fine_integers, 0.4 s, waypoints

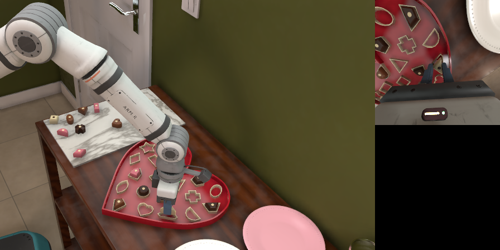R 573 -329 826, 0 -1 -100, -57 -82 0, 23. Base. Camera 270 -938 1657, 38 68 -63, 90 -43 8
57292,-32911,82604,29951,-9287,57,2269,0,0,0

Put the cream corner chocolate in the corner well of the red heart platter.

57271,-32850,80963,29951,-9280,65,2067,-11,1,0
